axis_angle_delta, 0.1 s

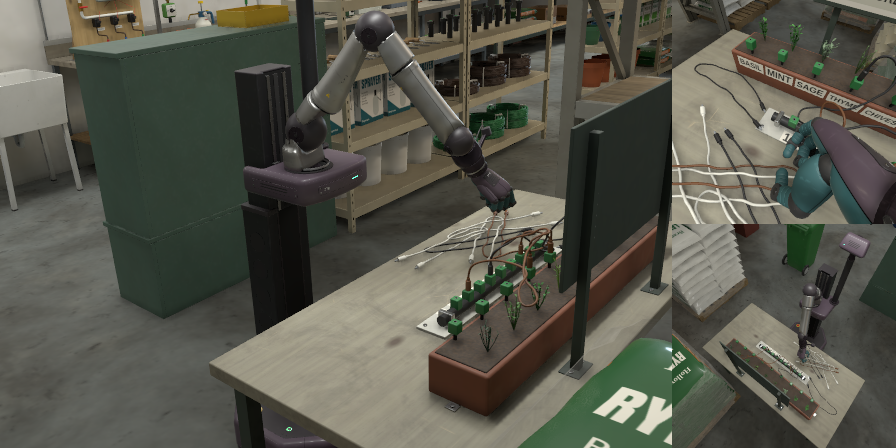R 515 258 141, -28 42 -87, 96 10 -26, 6, tips 17 31 107, 18 62 108, 7 43 74, -10 40 66, -21 39 59. Base. Camera 1399 -1358 845, -63 68 -38, 75 66 -6

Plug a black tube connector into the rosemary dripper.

position: -0.6 4.9 -1.2; rotation: -0.14 -0.42 -0.90 12.2; thumb: 0.0 0.0 0.0; index: 0.0 -0.1 0.0; middle: 0.0 0.0 0.0; ring: 0.0 0.0 0.0; little: 0.0 0.0 0.0
base: 0.0 0.0 0.0
